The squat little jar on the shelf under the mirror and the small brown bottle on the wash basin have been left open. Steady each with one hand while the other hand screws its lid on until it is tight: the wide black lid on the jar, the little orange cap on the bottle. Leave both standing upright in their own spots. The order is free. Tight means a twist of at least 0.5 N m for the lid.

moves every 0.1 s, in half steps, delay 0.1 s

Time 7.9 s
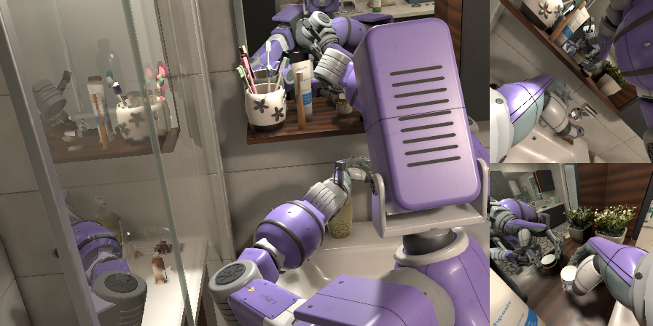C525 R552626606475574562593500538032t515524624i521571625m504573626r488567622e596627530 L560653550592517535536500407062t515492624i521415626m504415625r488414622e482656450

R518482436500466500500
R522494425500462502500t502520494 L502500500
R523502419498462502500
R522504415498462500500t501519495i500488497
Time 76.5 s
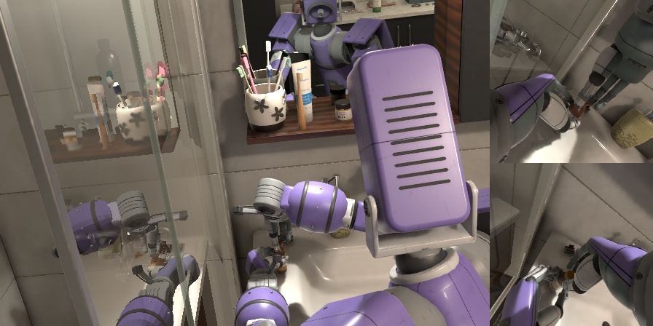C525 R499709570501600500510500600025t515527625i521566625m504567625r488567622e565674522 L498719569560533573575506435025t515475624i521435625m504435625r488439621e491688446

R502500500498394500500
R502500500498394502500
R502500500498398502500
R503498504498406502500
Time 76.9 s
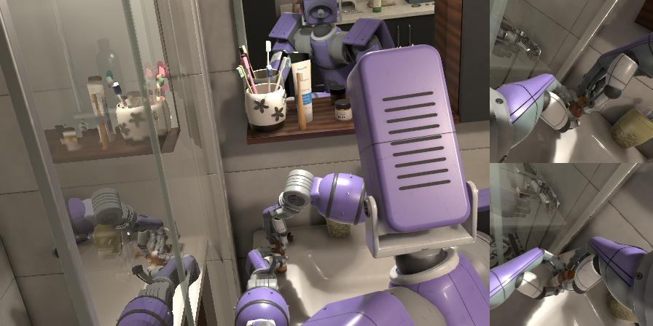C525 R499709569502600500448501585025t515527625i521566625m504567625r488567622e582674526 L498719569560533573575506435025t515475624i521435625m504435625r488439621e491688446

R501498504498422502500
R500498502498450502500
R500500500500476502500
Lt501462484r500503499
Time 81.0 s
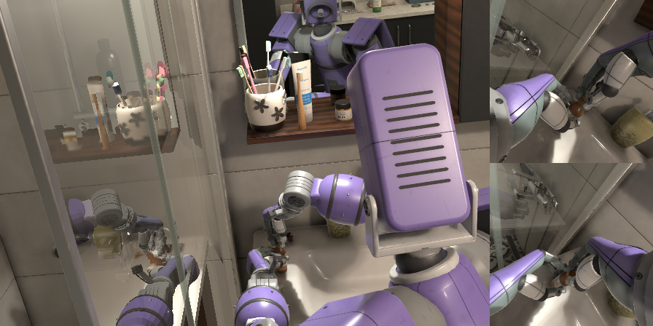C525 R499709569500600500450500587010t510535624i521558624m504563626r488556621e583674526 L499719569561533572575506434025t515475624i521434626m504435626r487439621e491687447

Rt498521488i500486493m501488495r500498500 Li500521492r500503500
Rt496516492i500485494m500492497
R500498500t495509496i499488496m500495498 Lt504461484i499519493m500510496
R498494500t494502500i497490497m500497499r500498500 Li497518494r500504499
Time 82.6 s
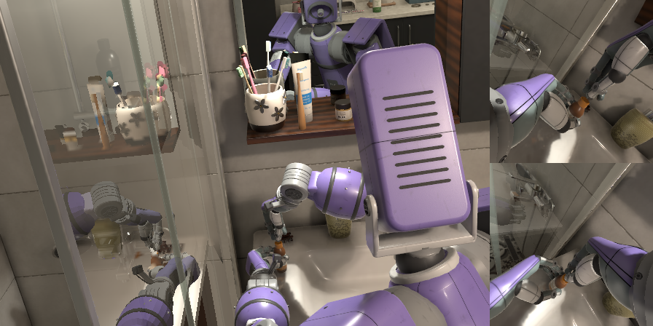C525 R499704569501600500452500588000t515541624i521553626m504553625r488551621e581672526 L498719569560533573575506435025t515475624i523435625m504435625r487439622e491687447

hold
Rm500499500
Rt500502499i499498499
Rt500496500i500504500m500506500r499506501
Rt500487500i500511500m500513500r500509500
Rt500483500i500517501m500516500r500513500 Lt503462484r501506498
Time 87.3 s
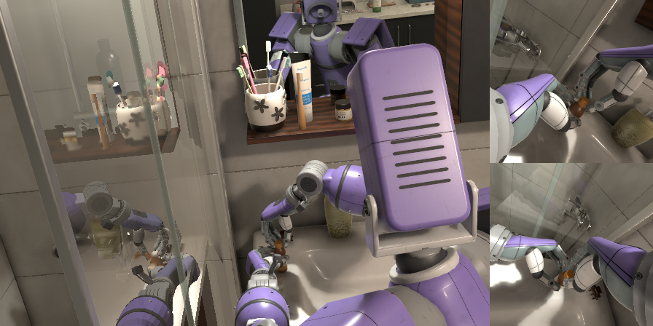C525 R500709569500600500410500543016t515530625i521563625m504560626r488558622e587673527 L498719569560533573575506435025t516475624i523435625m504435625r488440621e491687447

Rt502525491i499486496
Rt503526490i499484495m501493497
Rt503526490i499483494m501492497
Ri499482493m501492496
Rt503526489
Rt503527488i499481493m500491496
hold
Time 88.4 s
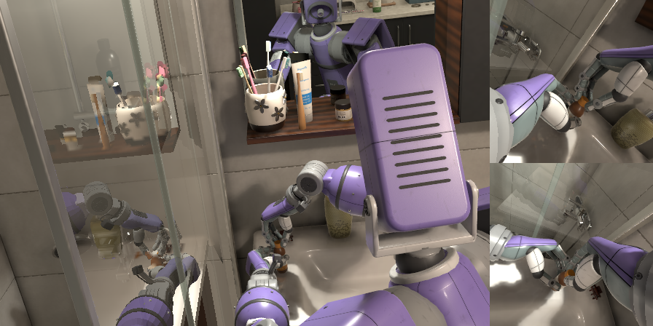C525 R500709569500600500410500543011t515535624i522562626m503560625r488555621e587673527 L498719569560533573575506435025t517475624i523435626m504435625r488440621e491687447

R500500500500522500500t503524490i498482493m501492496
R500500500500546500500
R500500500500556500500
R500500500500554500500e490502500 Lt501462484r500504499
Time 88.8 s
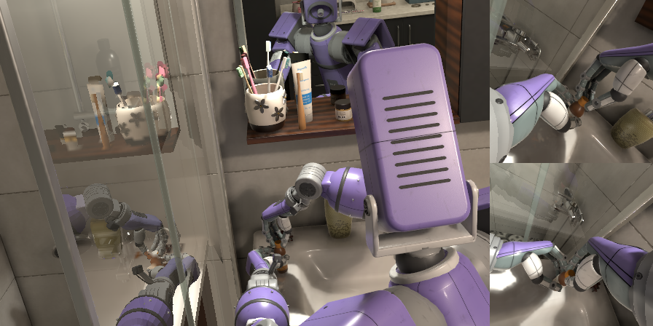C525 R500709569500600500417500556011t513535624i521562625m503561625r488555621e588673526 L498719569560533573575506435025t517475624i523435626m504435625r488440621e491687447

R500500500500536500500t508526489m501490496
Rt510530487i499481492m501488495
Rt512533484i499480491m501487494
Rt513535482i499478490m501486493 L498500500
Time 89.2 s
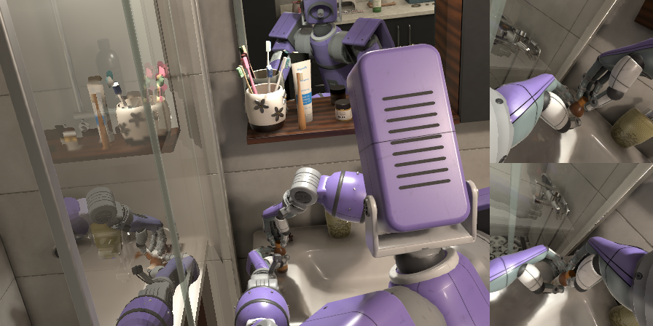C525 R499709569499600500434499575011t509535623i521560625m503562626r488555621e586674526 L499719569560533572575506434025t516475624i523435626m504435625r488440621e491687447

R500498502500502500500m501486494
R500498502500514500500
R500498502500524500500t513534483m502488495
R500500500500520498500
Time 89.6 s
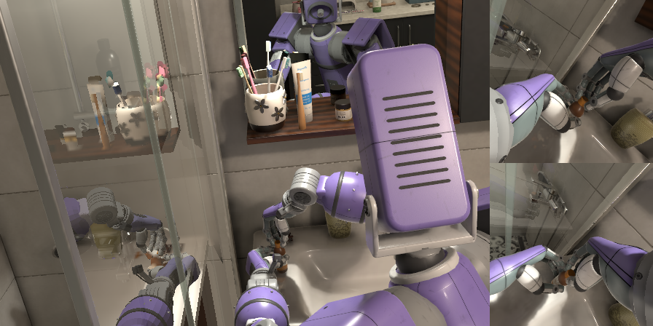C525 R500709569499600500439499579009t511536623i524559625m503560625r488555621e586674526 L498719569560533572575506434025t516475624i523435626m504435625r488440621e491687447

hold
hold
R500500500500514500500
R500500500500526500500t513535483i495478490
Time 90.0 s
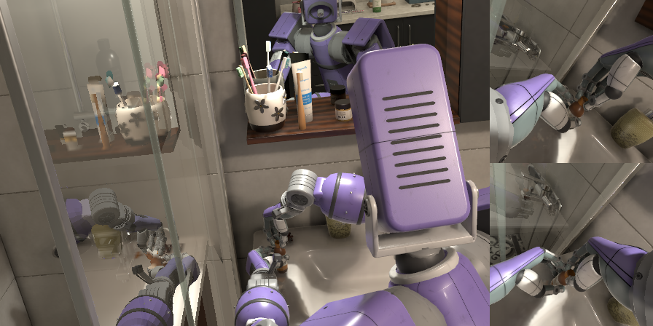C525 R500709569500600500445500583009t512536623i524559625m504561625r488555621e584674526 L499719569560533572575506434025t516475624i523435626m504435625r488440621e491687447

R500500500500520500500
Rt514534482i493478489m500487493
Rt513532483i489478488m500488494 Lt500463484i497525490r501505498
hold
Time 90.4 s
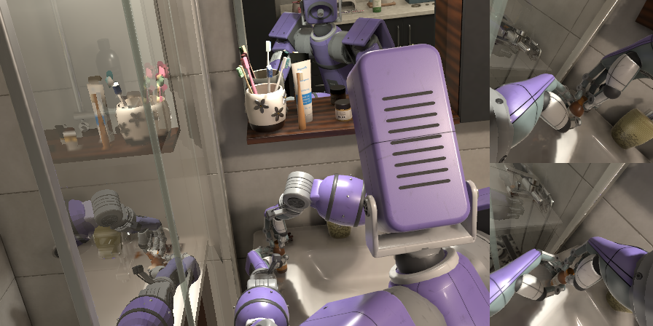C525 R500709569500600500454500589004t513538623i530556624m504559625r488555621e583675525 L498719569560533573575506435025t517475624i522434626m503435626r488440621e491687447

Rt511524489i492478489m501490496
Rt504509497i499491497m501496498
Rt501500500i503498500m501499500r500501500
Rt500499500i502500500m501501500r500502500
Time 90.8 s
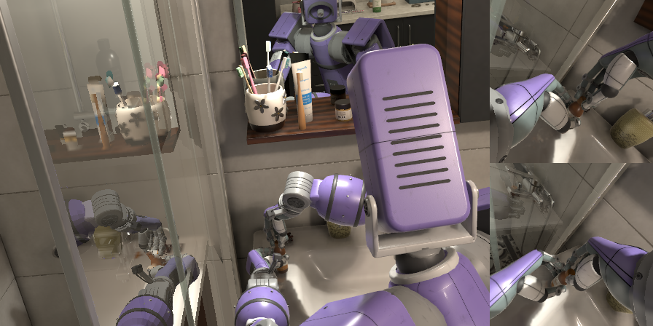C525 R500709569500600500454500589008t512537623i526559625m502561625r488555621e582675525 L499719569560533572575506434025t515475624i518434626m503435626r488440621e491687447

Rt501499500i502501500m501501500r500503500
Rt501499499i502501499m501502499r500503500 Lt500463485i502524491m502512495r500504499
Rt501493500i500505499m501506499r500509500
Rt502491501i495507500m501507500r500509500
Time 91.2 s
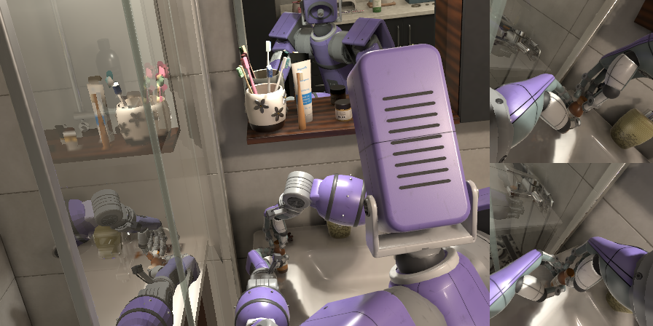C525 R500709569500600500454500589012t513534623i530561625m503563625r488558621e582675526 L498719569560533573575506435025t516475624i519434626m504435625r488440621e491687447

Ri493506500m500504500
Rt502497501i495502501m500500501
Rt501500500i496500500
hold
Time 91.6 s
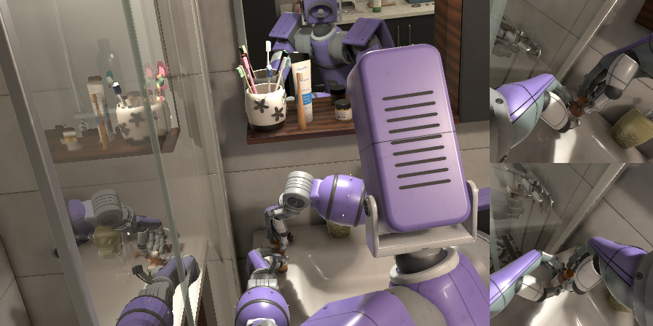C525 R500709569500600500454500589026t515527624i523567625m504568625r488567621e582675526 L498719569560533573575506435025t515475624i520434626m504435625r488440621e491687447

hold
hold
R500500500500498500500
R498500500500486500500
R498500500500470500500
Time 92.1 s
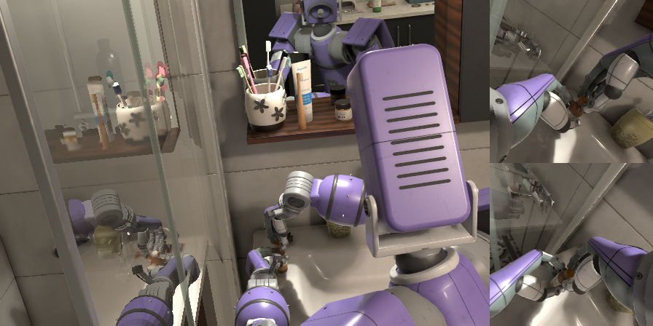C525 R500709569500600500453500588024t515527624i521567625m504567626r488567621e582675526 L498719569560533573575506435025t515475624i520434626m504435625r488440621e491688447

R500500498500450500500
R500500498500440500500
R498498500500444500500
R498498500500458500500
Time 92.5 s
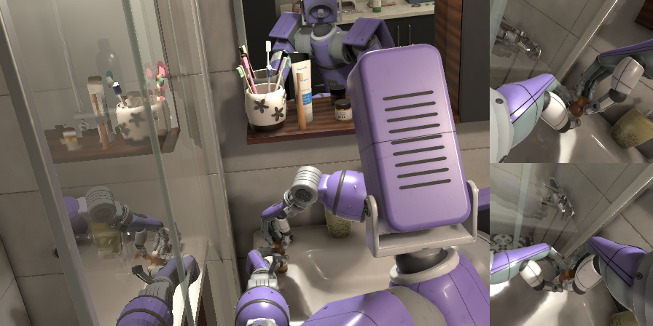C525 R499709569500600500425500566024t515527624i521567625m504567626r488567621e586674526 L498719569560533573575506435025t515475624i520434626m504435625r488440621e491688447

R500500500498476502500
hold
R500500500
hold
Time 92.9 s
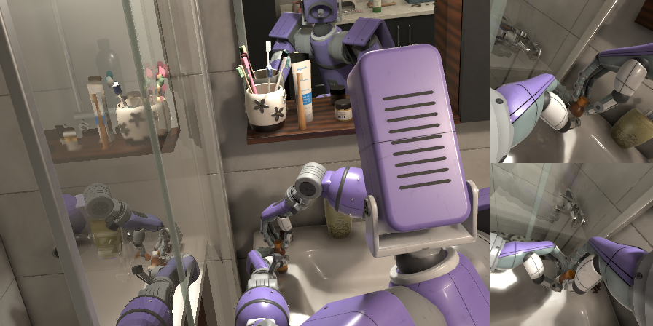C525 R499708569499600500416500555024t515527624i521567625m504567626r488567621e587673527 L498719569560533573575506435025t515475624i520434626m504435625r488440621e491688447

hold
Rt500504500i500497500m500494499r500495500
hold
Ri500497501m500495500r500495500
Rt500503500i500496500m500501500r500496500
Rt500503500i500496500r500497500
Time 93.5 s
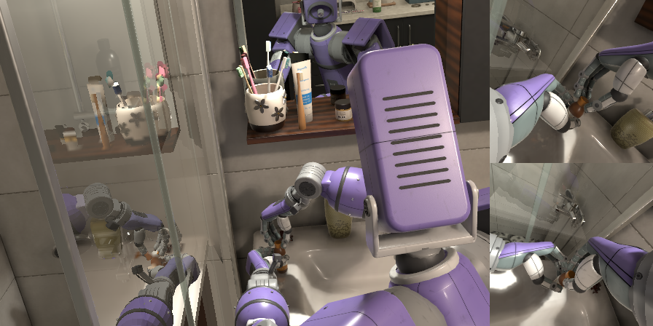C525 R499708569499600500416499555017t515531624i521564625m504563626r488562621e587673527 L498719569560533573575506435025t515475624i520435626m504435625r488440621e491688447

R500502500i500495500
Rt500504499i500497499m500497499r500497500
Rt501513496i499492497m501494498
Rt502517494i499491496m501493498
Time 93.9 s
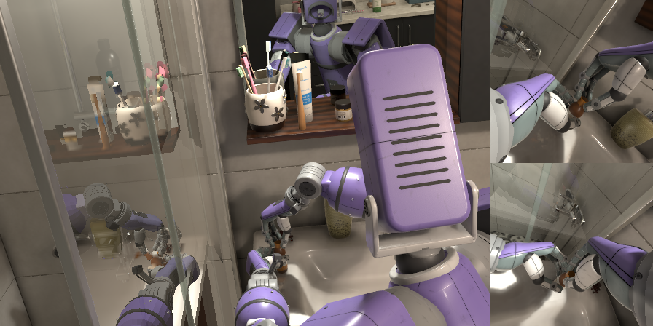C525 R499708569499600500416499555015t515533624i521561626m504564625r488559621e587673527 L498719569560533573575506435025t515475624i520435626m504435625r488440621e491688447

Rt502517494i499490497
Rt502520492i499489496m500493497
Rt502523491i499487495m500491497
hold
Rt502523490i500486494m501490496r500499500
hold
Rt502522491i499487495
R500500502500512498500
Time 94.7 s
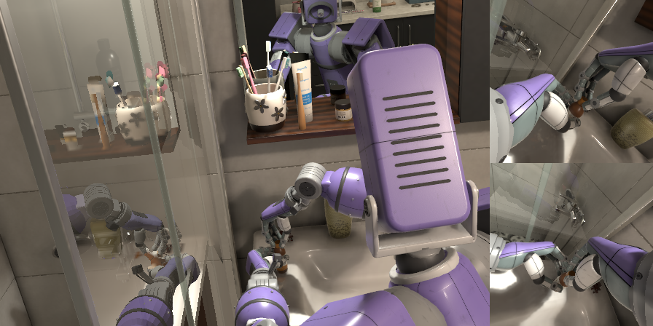C525 R499709569499600500416500555010t516536623i522559624m504563625r488556622e587673527 L498719569560533573575506435025t515475624i520435626m504435625r488440621e491687447

R498500502500534498500t502521492i499489496e494496501
R498500500500540500500t502521492m500491497
Rt503520492
Ri499490496
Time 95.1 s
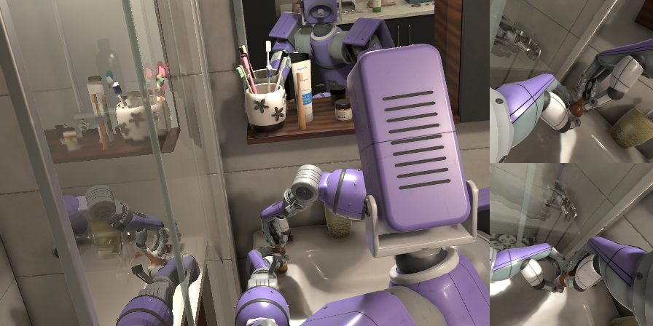C525 R499709569500600500427500569010t514535624i522558624m504563625r488556621e587673527 L498719569560533573575506435025t515475624i520435626m504435625r488440621e491687447

R500500502m501490496
Rt505523491i498489496m501489496
R500500502500502500500t503514498m501486493
Rm500485493
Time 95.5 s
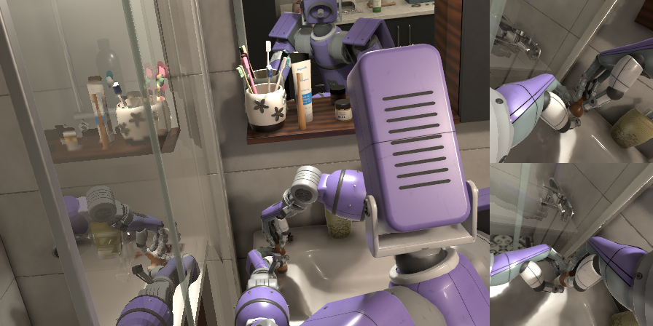C525 R499709569500600500429500570010t514535624i521558624m504563626r488556621e586673527 L498719569560533572575506434025t515475624i520435626m504435625r488440621e491687447

R500500500t503516497
Rt504518496i500491497m501488495
hold
Rt504517497
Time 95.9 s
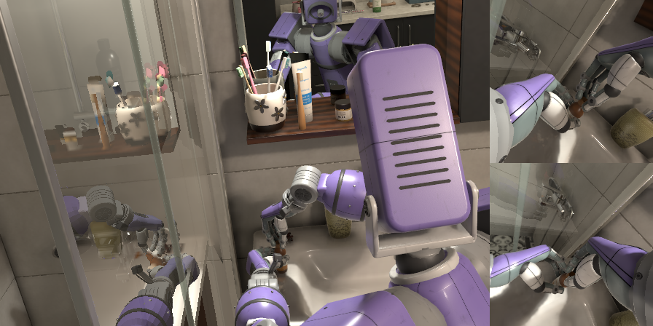C525 R499708569500600500429500571011t513533626i521556624m503561625r488556621e586673527 L499719569560533572575506434025t515475624i520435626m505435625r488440621e491687447

hold
hold
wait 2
Rt504523491m500485493
hold
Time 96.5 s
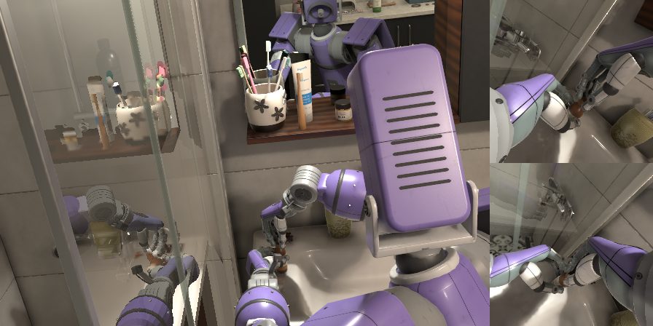C525 R499708569500600500429500571011t514533627i522556625m504562625r488556621e586673527 L499719569560533573575506435025t515475624i520435626m505435625r488440621e491687447

hold
hold
Rm502486493
Rt503521493
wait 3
Rt501511497i499496498m501493497
Rt501500500i500499500m500499500
Rt500499500i500501500m500501500r500501500
Rt501499500i500501500m500501500r500502500
Rt500499500i500502500m500502500r500503500
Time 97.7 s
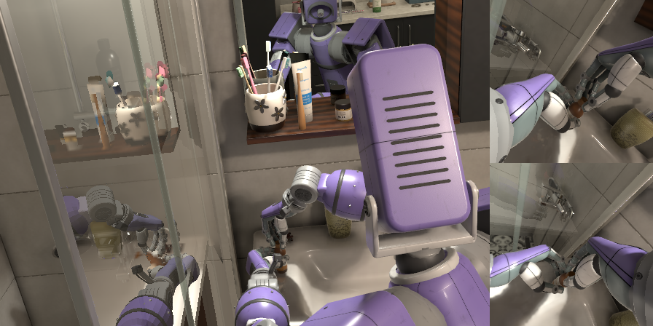C525 R499708569500600500429500571013t514532626i522557625m503563626r488556621e586673527 L499719569560533573575506434025t515475624i520435626m505435625r488440621e491687447

Rt500498500i500503500m500502500r500504500
Rt501491499i500510500m500509499r500510500
Rt501488499i500517500m501513500r500510500
Rt501485499i499520500m501516500r500513500
Rt500484499i499518500m501517500r500516500
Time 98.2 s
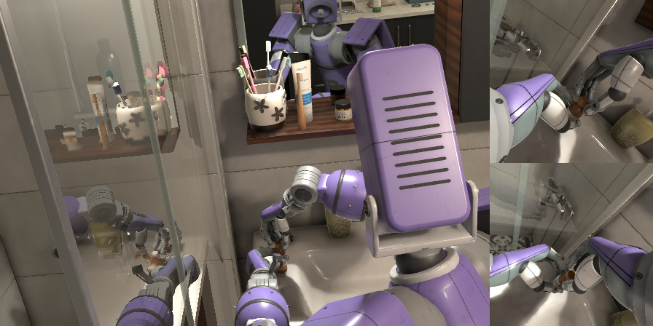C525 R499708569500600500430500571035t515522625i522571625m503574625r488567621e586673527 L498719569560533573575506435025t515475624i520435626m505435625r488440621e491688447

Rt500488499r500513500
Rm500505500r500512500
Rm500499500
hold
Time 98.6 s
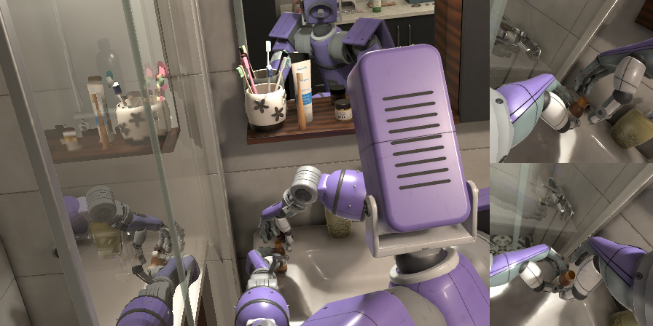C525 R499708569500600500430500571062t515509624i521585625m504587625r488584622e586673527 L498719569560533573575506435025t515475624i520435626m505435625r488440621e491688447

Rr500501500
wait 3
R500496502500500502500
R500488502499502504500 Lm500511496
R502480502495504509500
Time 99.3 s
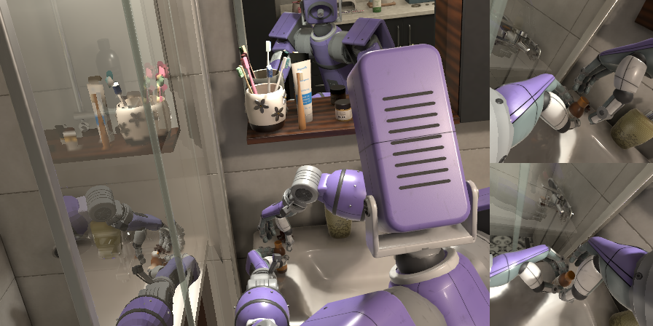C525 R499708569499600500430499571062t515508624i521585625m504586625r488586622e586673527 L498719569560533573575506435025t515475624i520435626m505435625r488440621e491688447

R502476500494506513500
R506480501493510517500
R511492502490514524500
R515500504489514528500
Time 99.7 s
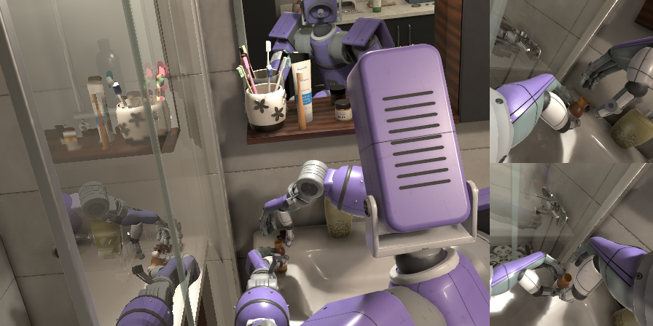C525 R500704569488599496434495575062t515508624i521585625m504586625r488586622e589673527 L498719569560533573575506435025t515475624i520435626m504435626r488440621e491688447

R517504503487516531500
R517504503487516531500
R517506503487516531500
R517506503487516533500
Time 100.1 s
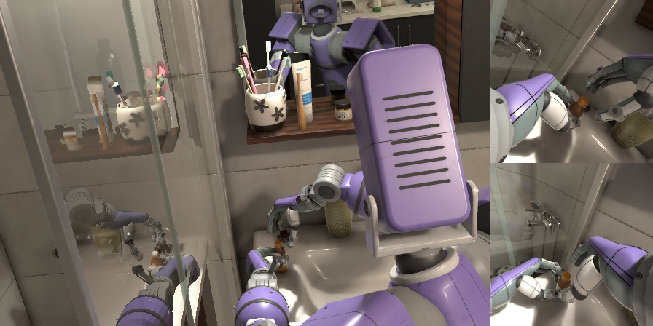C525 R502704569466594489445489583062t515508624i521585625m504586625r488586622e598677525 L498719569560533573575506435025t515475624i520435626m504435626r488440621e491688447

R515506504487516531500
R515506504485516531500
R514506502487516531500
R516506501487516531500
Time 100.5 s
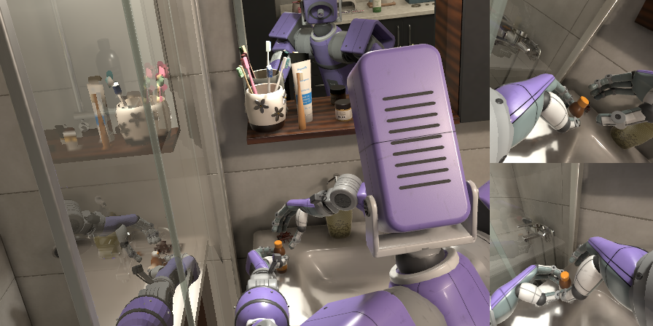C525 R504704570445582486457487589062t515508624i521585625m504586625r488586622e607681521 L498719569560533573575506435025t515475624i520435626m504435626r488440621e491688447

R516506501487516531500
R514506502487516533500
R512508502487516533500
R512508500487516531500e520524474
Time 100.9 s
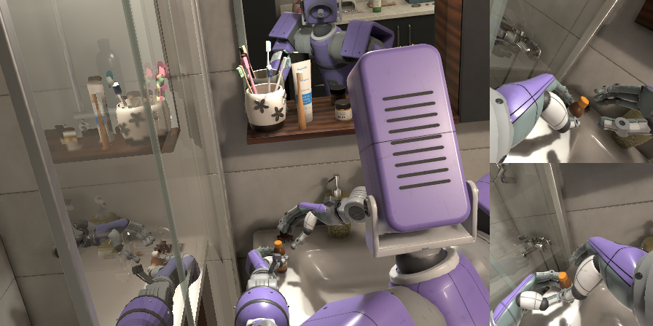C525 R507705570426566486471487595062t515508624i521585625m504586625r488586622e614686516 L498719569560533573575506435025t515475624i520435626m504435626r488440621e491688447

R512508500487516531500
R512508500487516531500
R512508500487516531500
R512508500487516531500
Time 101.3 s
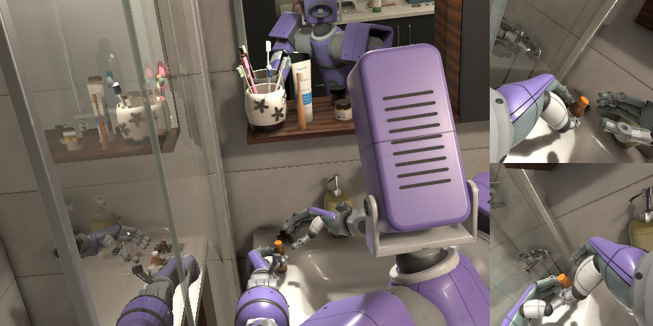C525 R509706570413548490484492598062t515508624i521585625m504586625r488586622e617692510 L498719569560533573575506435025t515475624i520435626m504435626r488440621e491687447

R512508500489516530500
R510508500490514526500
R508506501491510522500
R506504501494506513500
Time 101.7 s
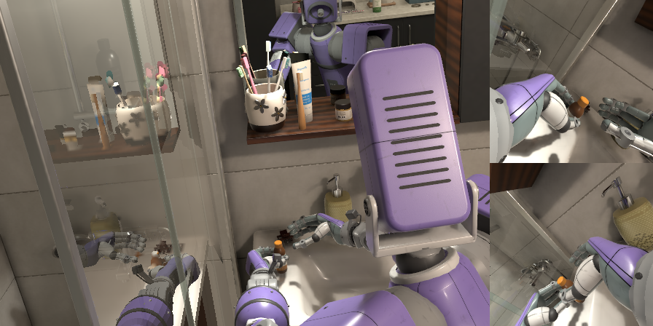C525 R511706570404529496496498600062t515508624i521585625m504586625r488586622e616701502 L498719569560533573575506435025t515475624i520435626m504435626r488440621e491687447

R502502500497504507500
hold
hold
hold
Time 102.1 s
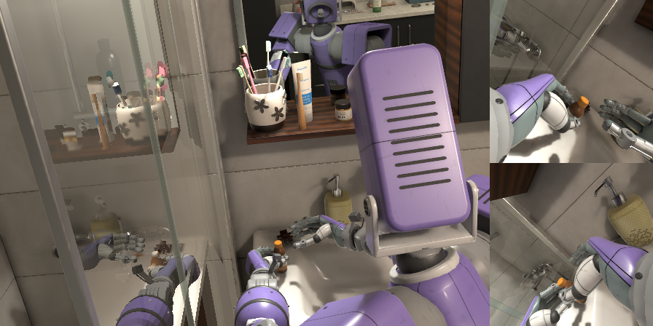C525 R512706570403524498498500600062t515508624i521585625m504586625r488586622e616704499 L498719569560533573575506435025t515475624i520435626m504435626r488440621e491687447

Ri499501501m500499500
Rt500495501i498506501m500489498r500493499
Rt500488501i496513501m501467479r501473489
Rt500483499i495516498m502461461r502456466
Rt500485498i496513497m502473456r502464450 Lt502463485m500511495
Rm501490471r502483458
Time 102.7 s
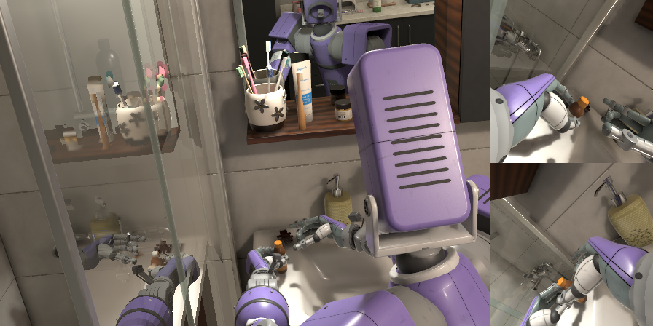C525 R512706570403524498498500600065t515497625i517600626m505554605r488557609e616704499 L498719569560533573575506435025t515475624i520435626m504435626r488440621e491687447

Rm500499488
Rm500499495r500500493
hold
hold
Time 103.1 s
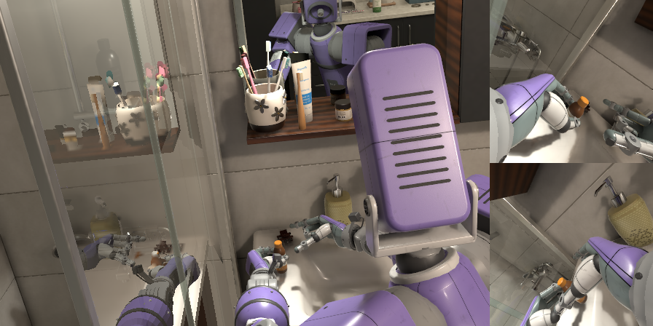C525 R512706570403524498498500600070t515488623i515602625m506544576r490540568e616704499 L498719569560533573575506435025t515475624i520435626m503435625r488440621e491687447

hold
hold
R494502501t501508502i500497501
R488506500t501513502i500491501
R484508501t500515501i499489500
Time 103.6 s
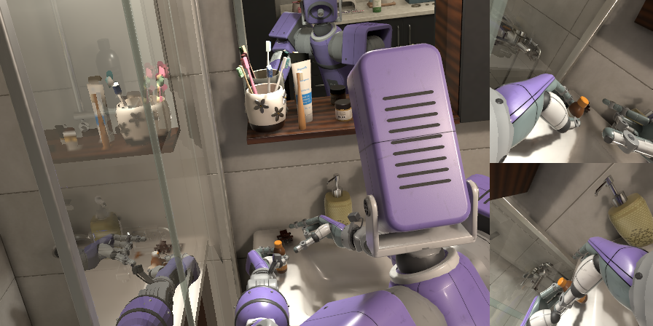C525 R511706570403524498498500600065t515492624i515600625m506543574r490540566e615704499 L498719569560533573575506435025t515475624i520435626m503435625r488440621e491687447

R484508501t500511500i500490500
R486506500t500509499i500491499
R486504500t500511500i500489500
R484506501t500512500i500489500
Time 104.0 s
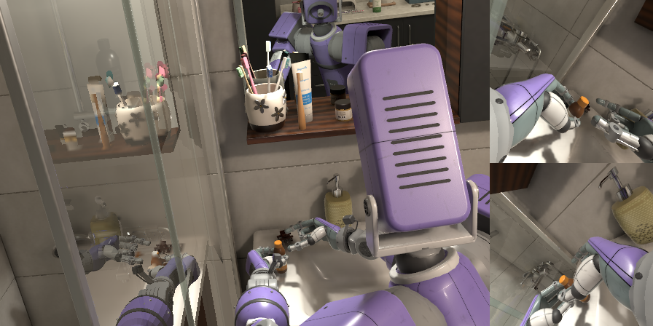C525 R508708570403524498498500600043t515507624i515586625m506543574r490540566e612705499 L498719569560533573575506435025t515475624i520435626m503435625r488440621e491687447

R484506501t500512500i500488500
R484508501t500509500i500488500
R486506500t500509500i500494500
R486506500t500507500i500494500
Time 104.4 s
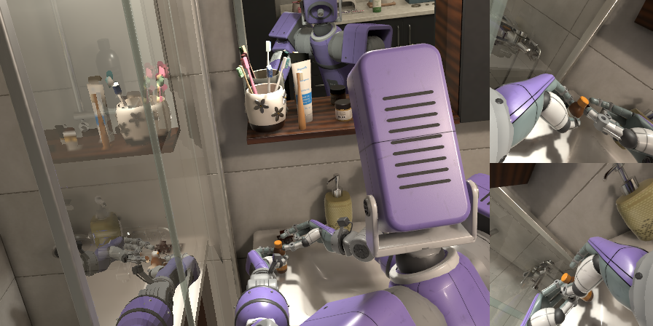C525 R505709570403524498498500600024t515519625i515573626m506543574r490540566e609706499 L498719569560533573575506435025t515475624i520435626m503435625r488440621e491687447

R486506500t500503499i500493499
R484506501t501514496i502480495m500501498r500501498
R486504500t500502499i500497499m500501500r500501500
R492504499t501512497i502491497m500500499r500500498
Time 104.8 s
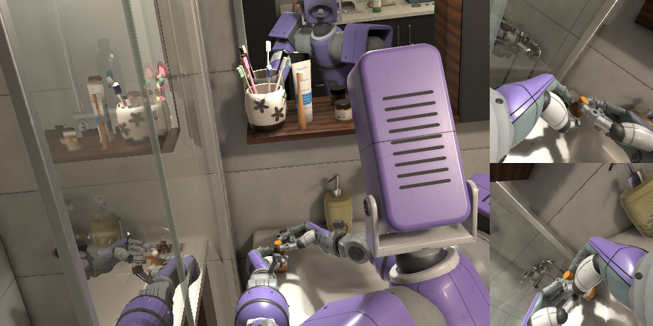C525 R501710570403524498498500600007t516530623i516560624m506544573r490541565e606707498 L498719569560533573575506435025t515475624i520435626m503435625r488440621e491687447

Rt499496502i499508502m500500502r500500501
R498502500i498509502m500500501
Rt499494502i498510502r500500501
Rt500498500i500503500
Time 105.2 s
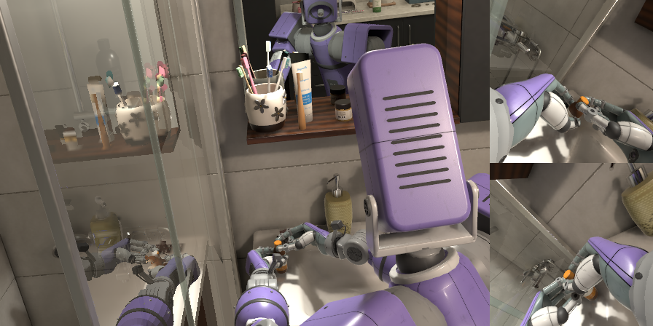C525 R501710570403524498498500600014t515526625i515568626m506544574r490541566e605707498 L498719569560533573575506435025t515475624i520435626m503435625r488440621e491687447

Ri500499500
Rt500501500
Rt500501500i500498500
Rt500503500i500496500
Rt500506500i500494500
Ri500494500
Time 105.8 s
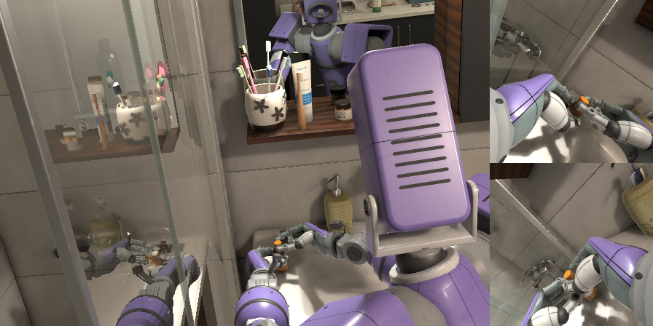C525 R501710570403524498498500600015t515526625i515568626m506544574r490541566e604707498 L498719569560533573575506435025t515475624i520435626m503435625r488440621e491687447

Rt500505500i500494500
Rt500499500i501494500
Rt500508498i501492498
Rt502523492i504479491m500500497r500500498
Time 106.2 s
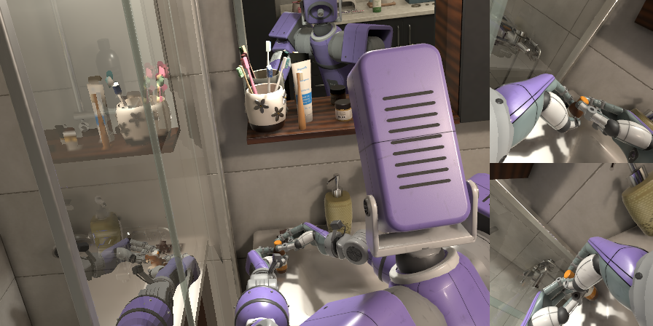C525 R501710570403524498498500600008t515529625i515562626m506544574r490541566e604707498 L498719569560533573575506435025t515475624i520435626m503435625r488440621e491687447

Rt504537483i506468482r500500497
Rt505540481i507465480m500500497
Ri507465480m500500497r500500497 Lt500463485m501510496
Rm500500497r500500497
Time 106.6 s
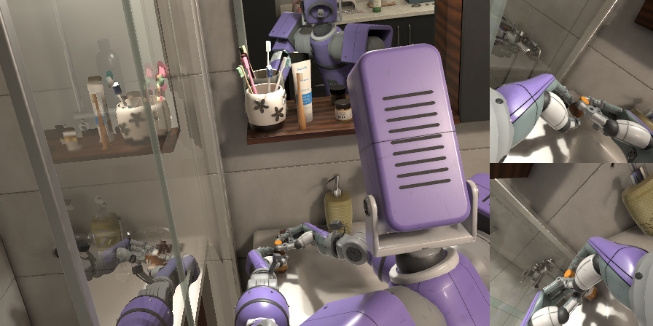C525 R500711570403524498498500600005t515532624i516560625m506544571r490541563e604708498 L498719569560533573575506435025t515475624i520435626m503435625r488440621e491687447

Rm500500497
Rm500500497r500501497
hold
Rm500500497r500501497
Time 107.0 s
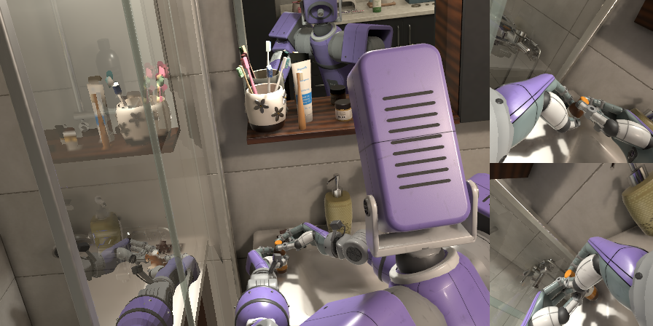C525 R500710570403524498498500600005t515532624i516559625m506544568r490541560e604707498 L498719569560533573575506435025t515475624i520435626m503435625r488440621e491687447

hold
Rt506538481m500500497r500501498
hold
R500500500500504500500
R500500498500510500500m500501499r500501499
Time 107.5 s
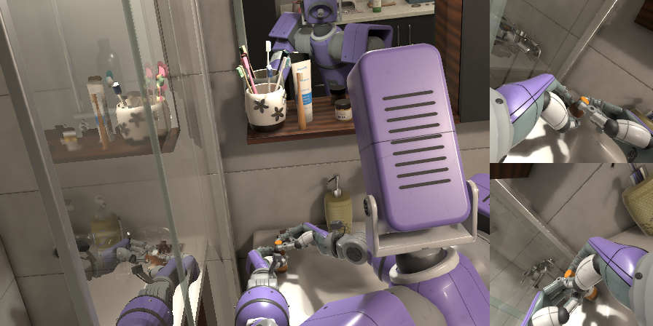C525 R500711570403524498498500600005t515532624i516560625m507544564r490542557e604707498 L498719569560533573575506435025t515475624i520435626m503435625r488440621e491687447

R499500496500516500500
R499500496500520500500
R500500498500520500500
R500500500500516500500
